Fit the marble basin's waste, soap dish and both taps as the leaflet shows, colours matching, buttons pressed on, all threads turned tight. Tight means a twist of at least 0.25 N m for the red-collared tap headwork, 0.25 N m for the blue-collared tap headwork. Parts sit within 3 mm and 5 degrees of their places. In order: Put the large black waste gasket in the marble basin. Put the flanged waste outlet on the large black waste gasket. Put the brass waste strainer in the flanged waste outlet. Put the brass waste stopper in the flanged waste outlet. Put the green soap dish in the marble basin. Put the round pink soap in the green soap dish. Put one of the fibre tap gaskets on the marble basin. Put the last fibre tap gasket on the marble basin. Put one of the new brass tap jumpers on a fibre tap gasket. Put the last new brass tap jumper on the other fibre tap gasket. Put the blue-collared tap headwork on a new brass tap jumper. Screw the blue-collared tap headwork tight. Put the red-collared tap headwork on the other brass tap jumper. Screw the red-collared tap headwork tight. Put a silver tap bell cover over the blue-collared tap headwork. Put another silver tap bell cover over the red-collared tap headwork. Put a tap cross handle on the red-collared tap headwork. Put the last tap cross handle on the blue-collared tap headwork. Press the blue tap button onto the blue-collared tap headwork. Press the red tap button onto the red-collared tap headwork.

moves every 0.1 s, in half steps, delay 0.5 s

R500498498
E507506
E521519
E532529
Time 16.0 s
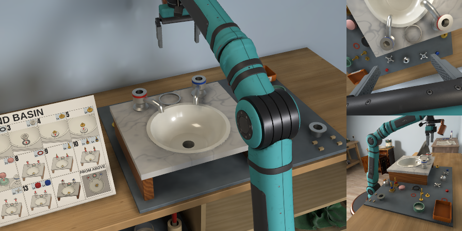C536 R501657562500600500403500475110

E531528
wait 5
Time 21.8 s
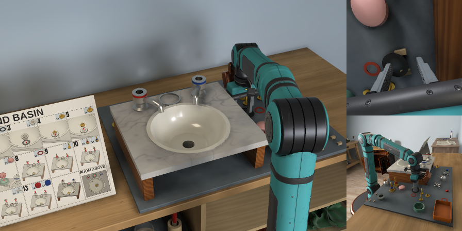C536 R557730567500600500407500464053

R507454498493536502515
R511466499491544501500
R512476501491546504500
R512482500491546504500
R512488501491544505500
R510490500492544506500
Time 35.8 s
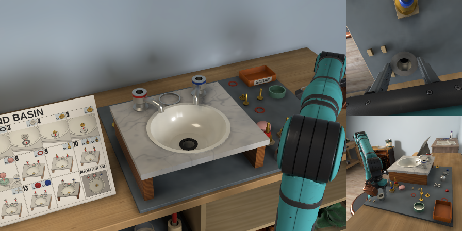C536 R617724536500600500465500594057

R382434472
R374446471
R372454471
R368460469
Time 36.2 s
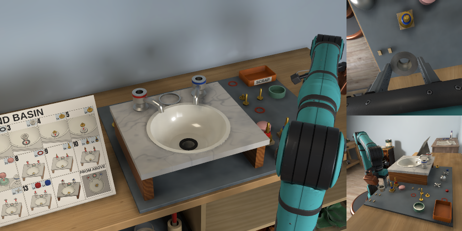C536 R607706534500600500465500594057

R369466467
R369470467
R369474467
R367480467
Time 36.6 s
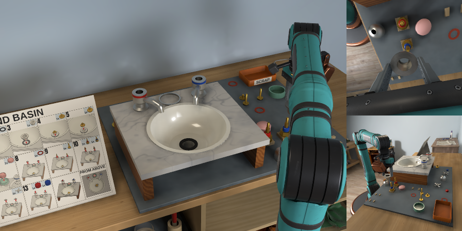C536 R589697530501600500465500594057

R366484464
R366492464
R365500466
R367514467
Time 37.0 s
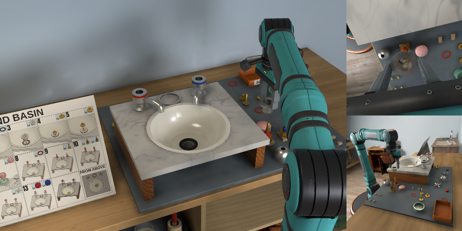C536 R564691525501600500465500594057

R368524469
R373542473
R379556480
R391574484
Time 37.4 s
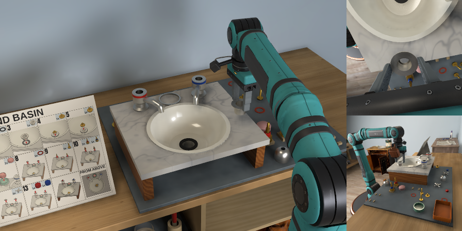C536 R544689519501600500465500594057

R406586488
R435586490
R464576493
R487550495
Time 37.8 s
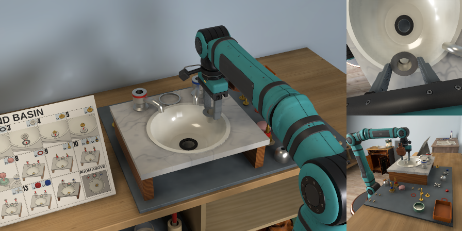C536 R522693515501600500465500594057

hold
hold
hold
hold
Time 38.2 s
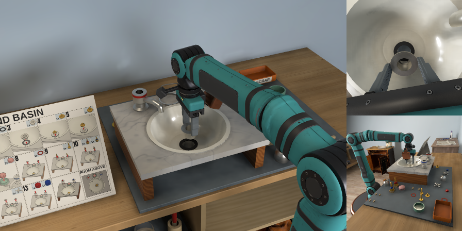C536 R507709513500600500465500593057

hold
R502498501
hold
R504498500
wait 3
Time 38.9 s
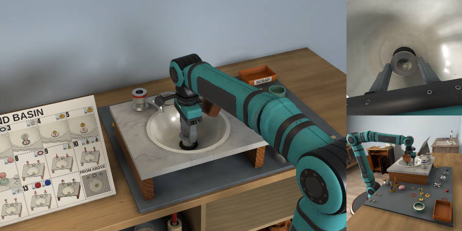C536 R506712513500600500465500594057

hold
R501498498
R499500497
R499504497
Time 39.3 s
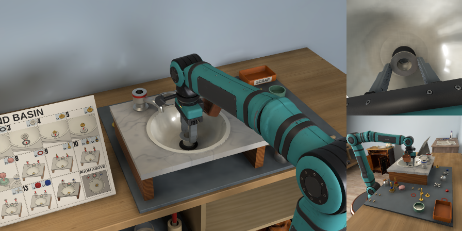C536 R507712513500600500465500594057

R499506497
R501508498
hold
R503504499
R501502498
R501502498
R501502498
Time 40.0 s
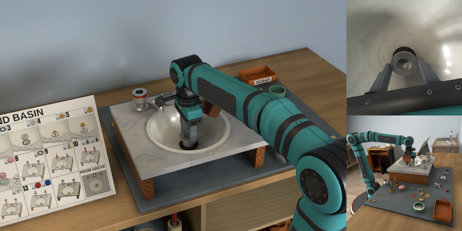C536 R507713513500600500465500594057

R501504498
R501508498
R501510498
R501512498
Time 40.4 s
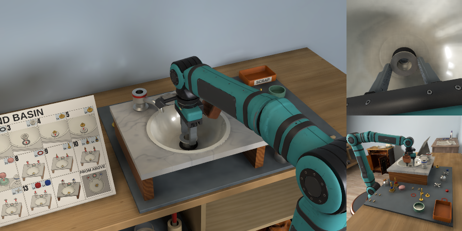C536 R507714513500600500465500594057

R503510499
R501510498
R501510498
R501512498
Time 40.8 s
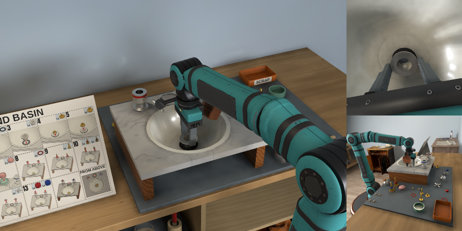C536 R507716513500600500465500594057

R501510498
hold
R501502498
R501502498
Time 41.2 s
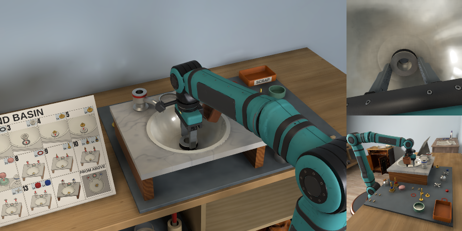C536 R507718513500600500465500594057

hold
hold
hold
R503500499500500500511
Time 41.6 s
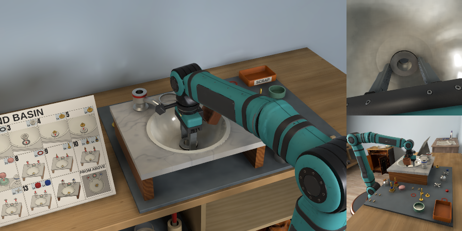C536 R507720513500600500465500594057

hold
hold
hold
R503482499
R506452500
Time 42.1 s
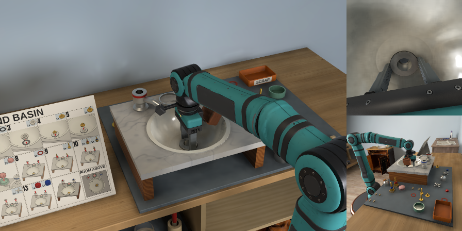C536 R507720513500600500465500594057

R521422506500500500460
R543404516
R568404530
R585416547
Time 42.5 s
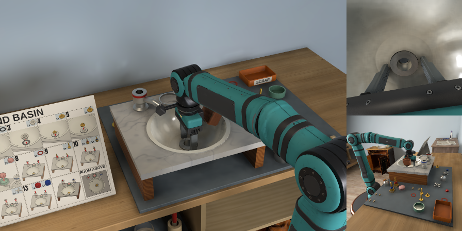C536 R507721513500600500465500594068

R593436565
R590456583
R585476598
R576490610
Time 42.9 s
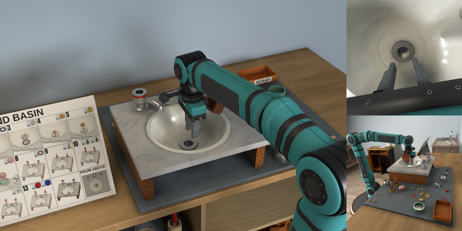C536 R511708514500600500465500594028

R571500617
R566506619
R564510619
R562512620
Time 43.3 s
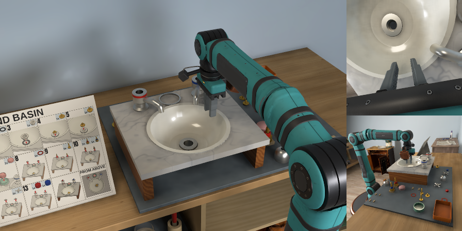C536 R526698526500600499465500593028

R562512620
R559512621
R560516619
R558522618
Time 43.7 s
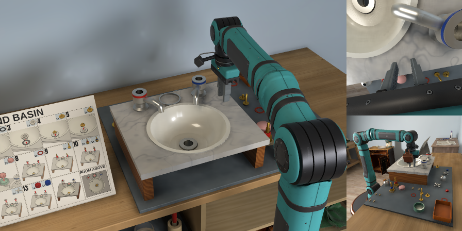C536 R538697546500600499464501593028

R557534616
R552548610
R546568594
R534588573
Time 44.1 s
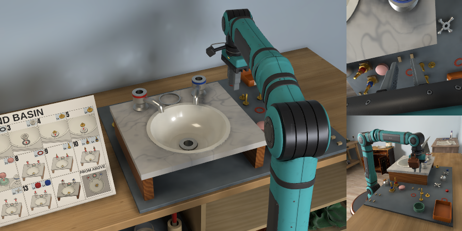C536 R550700569500600499465501593028

R523592545
R511584521
R504560506
hold
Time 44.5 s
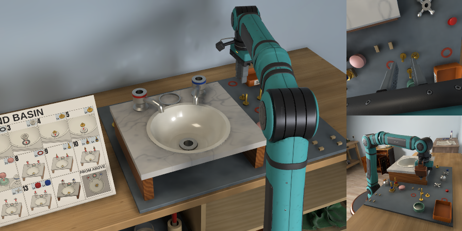C536 R558706586500600499464501593028

R499510497
hold
R499498497
hold
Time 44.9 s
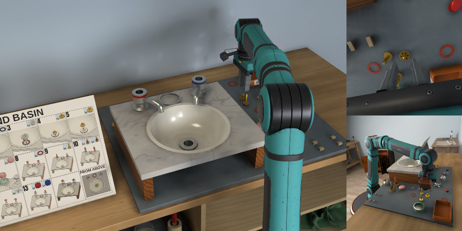C536 R562722595500600499464501593028

hold
hold
R497496497
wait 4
R498510499
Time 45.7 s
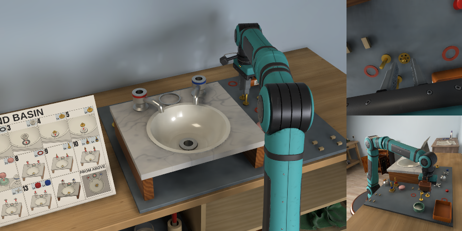C536 R562725595500600500465500594028

R498522499502500501500
R498526499
R501516498
R501504498
hold
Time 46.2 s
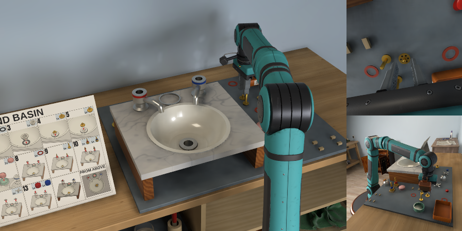C536 R562725595500600500465500594028

hold
R499498497500500500472
hold
hold
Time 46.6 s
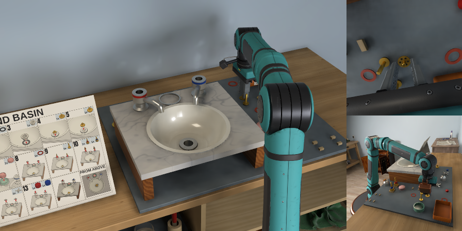C536 R562729595500600500465500594028

hold
hold
hold
R499476497
R498450495
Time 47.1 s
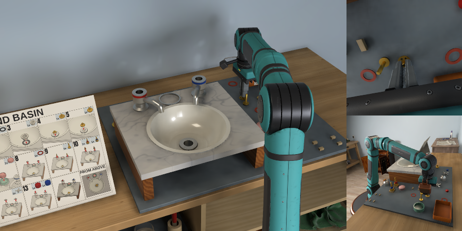C536 R562729595500600500465500594007

R492416482
R483396466
R471392442
R461398423
R452414407
R447428397
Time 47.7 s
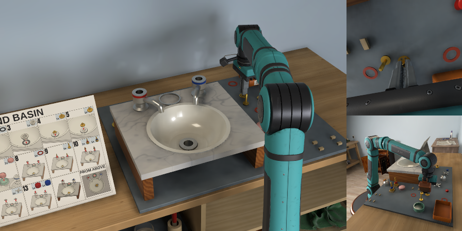C536 R562724594500600500465500594006

R443440391
R438448387
R436454386
R432462385
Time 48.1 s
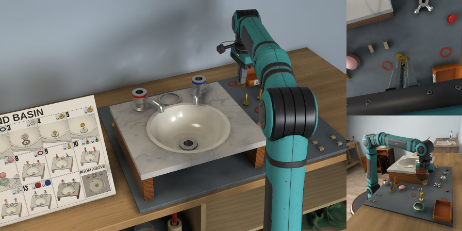C536 R557707585500600501465499594006

R430470386
R426480386
R421488387
R418498390
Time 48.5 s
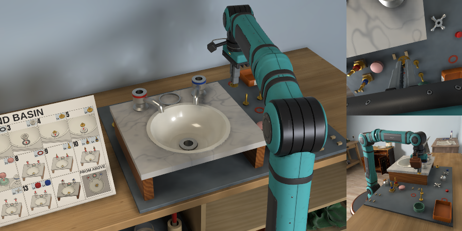C536 R547697567500600501465499594006

R417512392
R418526394
R421542399
R422556406
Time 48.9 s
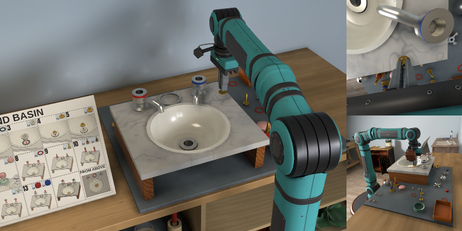C536 R533692545500600501465499594006

R428572415
R436580427
R454580446
R473570469
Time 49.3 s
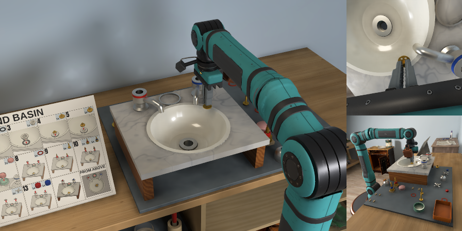C536 R521695529500600501465499594006

R490546488
hold
hold
hold
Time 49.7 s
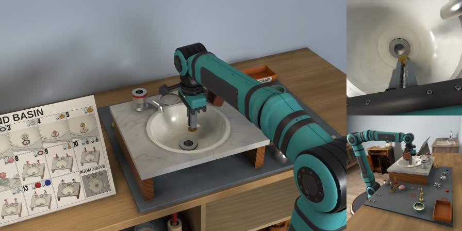C536 R509707515500600501465500593006

hold
hold
R503498499
hold
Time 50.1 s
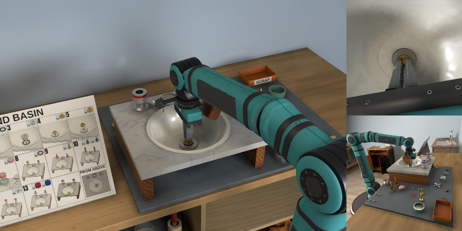C536 R506715513500600500465500594006

hold
R503498499
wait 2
R501500498
R501502498
R501504498
R501504498
hold
R501502498
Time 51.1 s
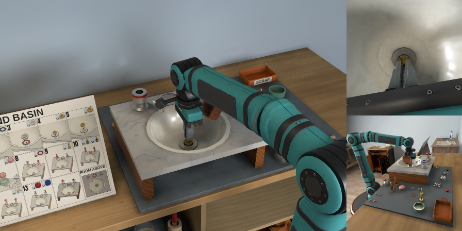C536 R507715513500600500465500594006

R501502498
R501504498
hold
R501502498
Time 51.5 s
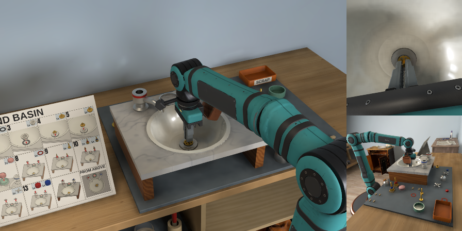C536 R507716513500600500465500594006

R501504498
R501506498
R501508498
R501508498
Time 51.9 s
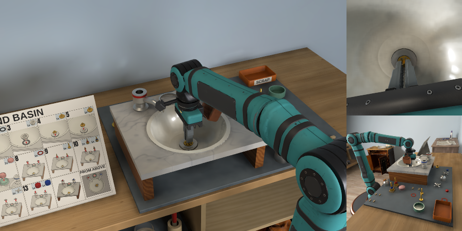C536 R507717513500600500465500594006

R501506498
R501504498
R501502498
hold
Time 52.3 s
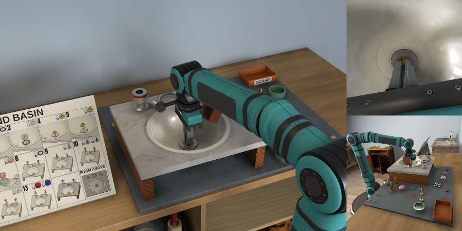C536 R507718513500600500465500594006

hold
hold
R503498499500500500510
hold
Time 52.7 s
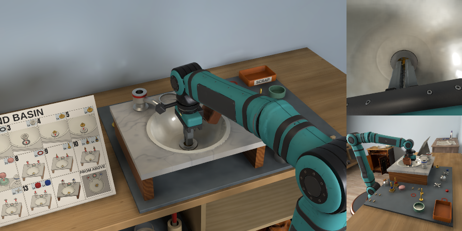C536 R507719513500600500465500594006

hold
hold
hold
hold
R500472500500492500500
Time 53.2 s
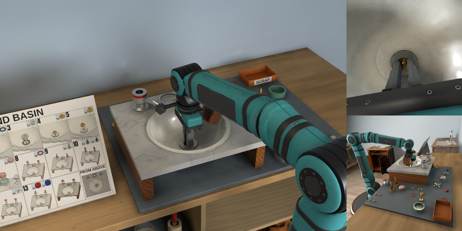C536 R507719513500600500465500594016

R499446504500484500500
R493420517500472500500
R488414529500464500516
R481418551500456500500
R474426565500454500500
R467438583500454500500
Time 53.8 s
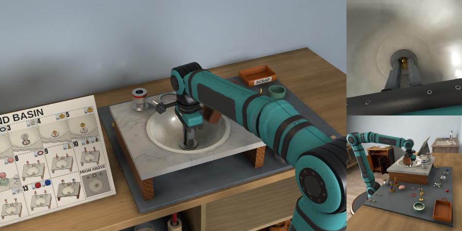C536 R507716513500600500461500592016

R460450595500456500500
R452460601500456500500
R442468597500454500500
R433478590500454500500
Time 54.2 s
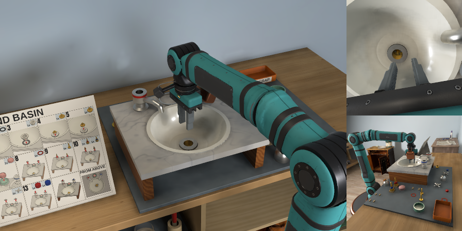C536 R504704519500600500444500583032

R423484584501454502500
R414494576501456502500
R406500569501456502500
R401506561500456500500
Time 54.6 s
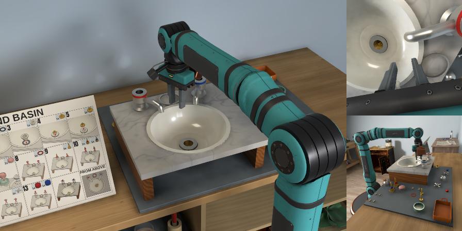C536 R497695535500600500424500565032

R398512552500454500500
R399518539500454500500
R401526524501454502500
R405534506500456502500
